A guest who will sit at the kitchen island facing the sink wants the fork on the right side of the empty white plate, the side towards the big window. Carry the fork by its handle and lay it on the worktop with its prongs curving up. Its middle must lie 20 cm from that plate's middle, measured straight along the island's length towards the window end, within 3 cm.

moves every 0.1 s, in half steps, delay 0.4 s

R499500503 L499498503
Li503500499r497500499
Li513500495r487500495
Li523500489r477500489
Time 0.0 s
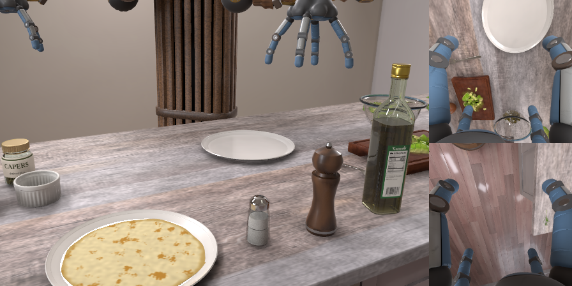C518 R339526586505599487455490411195t500390679i609500679m500609679r391500679e438456585 L567530535497600491408501540195t500610679i610500679m500390679r390500679e631477623

Li529500483r471500483
Li522500484r478500484
Li511500491r489500491
Li505500496r495500496
hold
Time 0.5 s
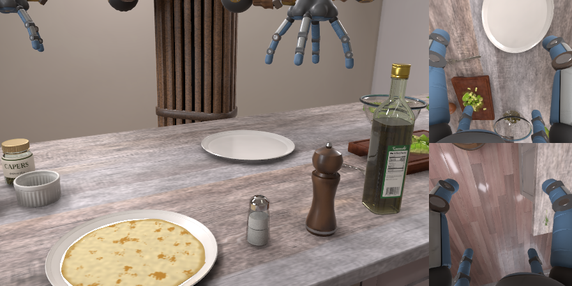C518 R339526586505599487456490411195t500390679i609500679m500609679r391500679e438456585 L567530535497600491408500540195t500610679i633500668m500390679r367500668e631477623

Li505500495m500501500r495500495
L500498500500498500500t500494500m500506500
L502500495500496500500t500488500m500512500
L507502484500492500500t500489500m500512500
L511504475500486500500t500491500m500511500
L515508469502484499500t500494500m500511500
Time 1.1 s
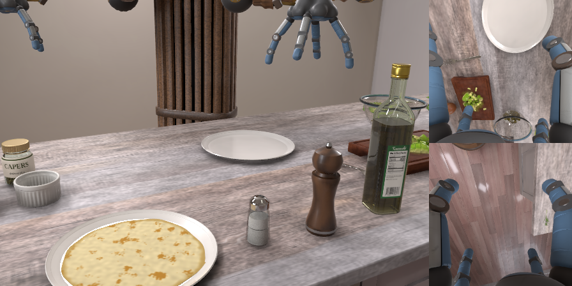C518 R339526586505599487455490411195t500390679i609500679m500609679r391500679e438456585 L567530535497600491408500539195t500609679i642500661m500391679r358500661e631477623

L518510462502484499500t500495500i506500495m500511500r494500495
L520512461500482500500t500494500m500511500
L518512462500482500500t500493500m500511500
L518514462500482500500t500492500m500511500e489502469
L516514463500482500500t500492500m500511500e488500470
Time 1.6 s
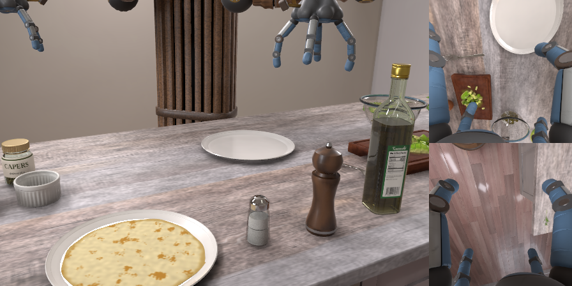C518 R339526586504599487455490411195t500390679i609500679m500609679r391500679e438456585 L570532528498600493404500529163t500593679i640500663m500410679r360500663e629477618

L517518465500482500500t500492500m500512500
L517518465502484499500t500492500m500512500
L516516463501484497500t500492500m500512500
L517524465499482498500t500492500m500512500
L516526468500482500500t500491500m500512500
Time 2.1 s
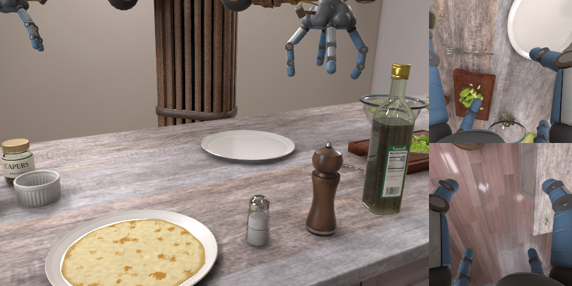C518 R339527586505599487455491411195t500390679i609500679m500609679r391500679e438457585 L576537517498600494401499512135t500581679i646500658m500427679r354500658e627479611

L517524470500482500500t500489500m500513500
L515526469500482500500t500488500m500513497
L513530470500484500500t500488499m500513491e487508473
L512532473499484498500t500487500m500511489e487510473
L513532474499482498500t500488499m500511487
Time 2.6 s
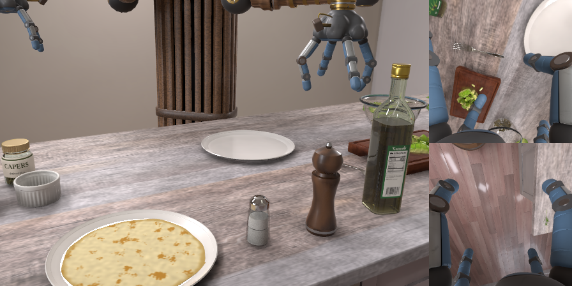C518 R339526586505599487455490411195t500390679i609500679m500609679r391500679e438457585 L580542507499600495400499497106t500569679i646500658m500444679r354500658e624481605

L512536477502482499500t500488494m500511492
L511536478502482499500t500488489m500510496
L508538482500484500500t500490488m500503499
L509540483500484500500t500488490m500504499
L507540484500482500500t500490495m500502500e486522480
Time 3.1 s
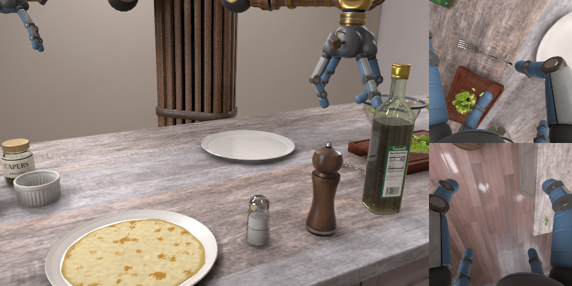C518 R339526586505599487455490411195t500390679i609500679m500609679r391500679e438456585 L585553498500600497402499479062t500547678i646500658m500466665r354500658e621486598

L505540488499482498500t500493498e487520482
L506542490499482498500t500500502m500501500e487522482
L504544491500484500500t500503501i498500502m500508496r502500502e487528485
L503544494500484500500t500505500i500500499m500501500r500500499e487528485
L501544497502484499500t500497498m500499501e487526485
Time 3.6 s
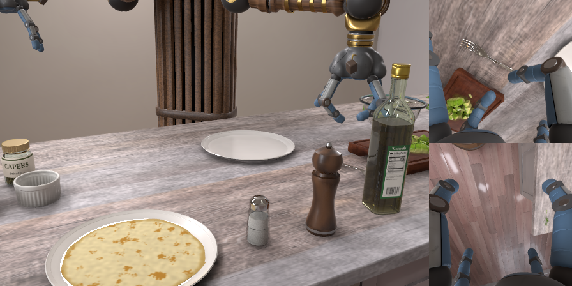C518 R339526586504599487455490411195t500390679i609500679m500609679r391500679e438456585 L587564492500600499407499463036t500529663i646500658m500474663r354500658e618492594

L502542499502488499500t500495499i502500498r498500498e488524486
L499538498500492500500t500495499i505500496r495500496e489522488
L500532500m500499500
L499528503i502500498r498500498
L499520503
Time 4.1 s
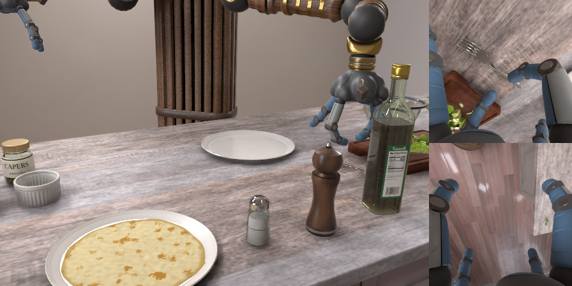C518 R339526586504599487455490411195t500390679i609500679m500609679r391500679e438456585 L589577490500600500414500449034t500529663i642500661m500476663r358500661e615498591

L498512501
L498504501
hold
hold
hold
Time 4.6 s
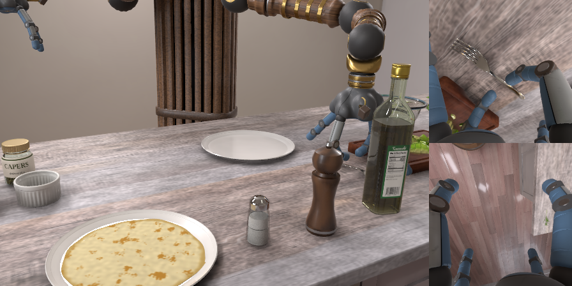C518 R339526586505599487455490411195t500390679i609500679m500609679r391500679e438456585 L589585489500600500416500446032t500526663i646500658m500475663r354500658e614502590

hold
hold
L498494505
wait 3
L497500502
L498504501
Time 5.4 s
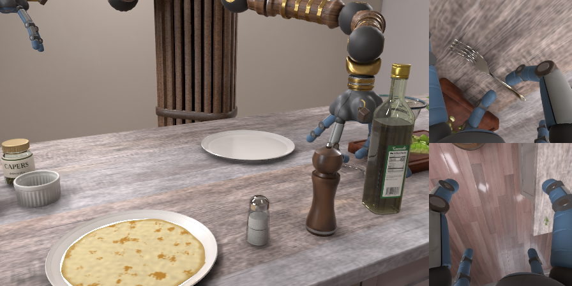C518 R339526586505599487455490411195t500390679i609500679m500609679r391500679e438456585 L589585490500600500415500447032t500526663i645500658m500475663r355500658e615502591

L500508500
L500508500
L500508500
L501508502
L501508502
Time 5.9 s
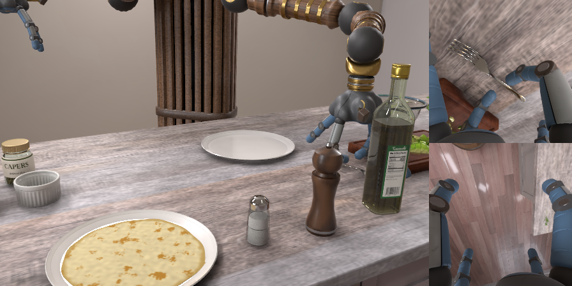C518 R339526586505599487455490411195t500390679i609500679m500609679r391500679e438456585 L589587489500600500415500447032t500526663i645500658m500475663r355500658e614503590

L499508503
L498508501
L499508503
L499508503
L499508503
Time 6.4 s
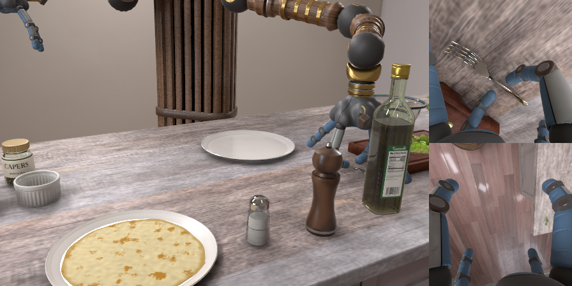C518 R339526586505599487455490411195t500390679i609500679m500609679r391500679e438456585 L589589489500600500415500447032t500526663i645500658m500475663r355500658e614504590

L499508503
L499506503
L499498503
L499496503
hold
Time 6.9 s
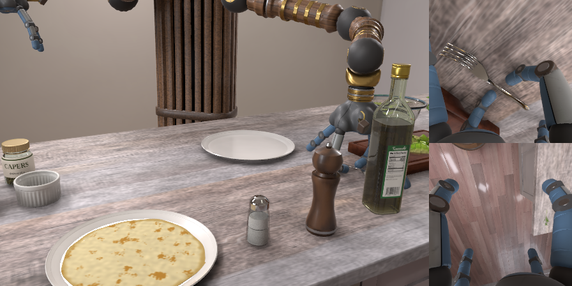C518 R339526586505599487455490411195t500390679i609500679m500609679r391500679e438456585 L589593489500600500415500447032t500526663i645500658m500475663r355500658e613507590

hold
Lt500500501
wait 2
L499496503t500495500m500505500
L498490504
Lt500495500m500505500
L499492503t500495500m500505500
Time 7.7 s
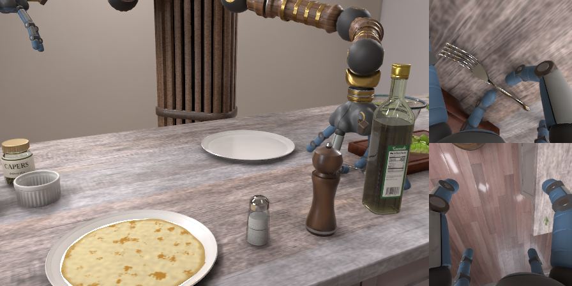C518 R339526586505599487455490411195t500390679i609500679m500609679r391500679e438456585 L589593489500600500415500447032t500526663i645500658m500475663r355500658e613507590

Lt500495500m500505500
Lt500495500m500505500
Lt500495500m500505500
Lt500495500m500505500
Lt500495500m500505500
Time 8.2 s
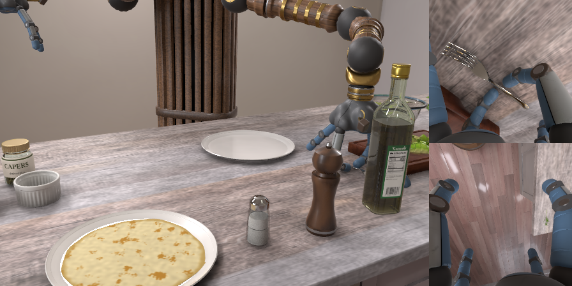C518 R339526586505599487455490411195t500390679i609500679m500609679r391500679e438456585 L589591489500600500415500447016t500517663i645500658m500482663r355500658e613506590

Lt500495500m500505500
Lt500497500m500501500
Lt500497496i498500502m500506495r502500502
Li496500504r504500504
Lt500496497m500507496
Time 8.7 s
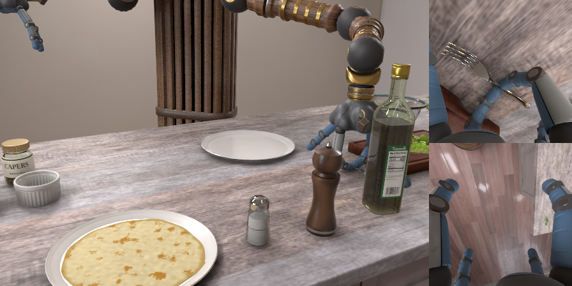C518 R339526586505599487455490411195t500390679i609500679m500609679r391500679e438456585 L589591489500600500415500447002t500510664i645500658m500488664r355500658e613506590

hold
hold
L498494501
L498486501
L499474503
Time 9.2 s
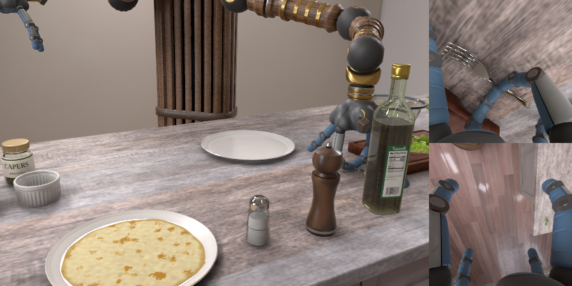C518 R339526586505599487455490411195t500390679i609500679m500609679r391500679e438456585 L589591489500600500415500447000t500509663i641500662m500489663r359500662e613506590

L498464505
L498462504
L498466501
L498476501
hold
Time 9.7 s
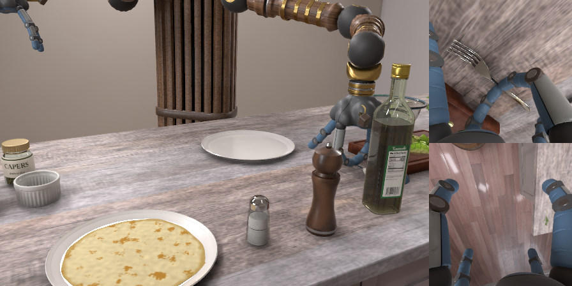C518 R339526586504599487455491411195t500390679i609500679m500609679r391500679e438456585 L589587489500600500415500447000t500509663i640500663m500490663r360500663e614504590

hold
hold
hold
L491482505495500498500t500495497i499500500m500507495r501500500e504490502
L482464508486502496500e514484517
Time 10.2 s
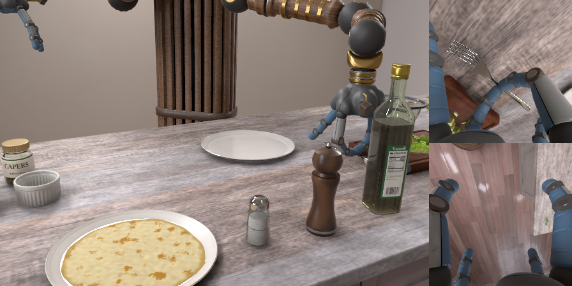C518 R339526586505599487455490411195t500390679i609500679m500609679r391500679e438456585 L589582489500600500415500447000t500509663i640500663m500490663r360500663e614502590

L461444513480504493500e520482528
L441434517474506490500e522478531
L423434523469508490500e520482532
L413444524466508492500e515492526
L405456524466508492500e511500519
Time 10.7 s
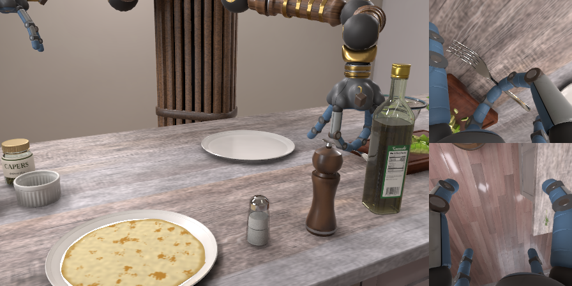C518 R339526586504599487455490411195t500390679i609500679m500609679r391500679e438456585 L585576489503600491415498448000t500509664i635500667m500490663r365500667e618499595

L401466524468508495500e501516506
L399470525474508499500e491562500
L399476525479508500500t500495495i505500496m500509493r495500496e474606490
L398482523488508502500e454624475
L397486521496508505500t500496497m500506496e441616464
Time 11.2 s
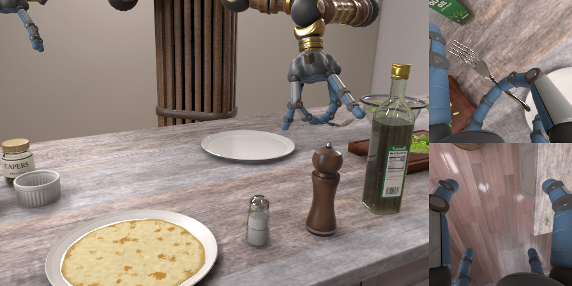C518 R339526586505599487455490411195t500390679i609500679m500609679r391500679e438456585 L564563494510593463411492455000t500509664i634500668m500490663r366500668e622496601

L395490522499510507500i506500495r494500495e443574456
L395494522501510506500e455532452
L396498524503508505500e456514447
L398502523506508506500e452510444
L397508521512510505500t500495496m500507494e440518438
